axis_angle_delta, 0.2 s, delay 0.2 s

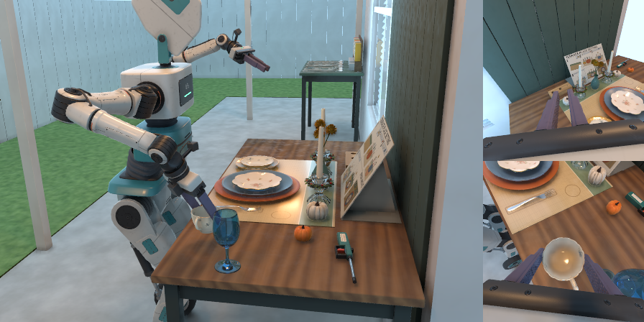R 313 -491 99, 34 37 -87, 74 -67 0, 89. L 406 411 411, 79 -44 -43, -49 -87 0, 20. Base. Camera 611 -1765 679, -14 94 -31, 99 14 -3

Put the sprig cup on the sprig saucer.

right position: 2.4 9.9 0.9; rotation: 0.05 -0.05 1.00 10.8; gripper: 8.4
left position: 0.0 0.0 0.0
base: 0.0 0.0 0.0
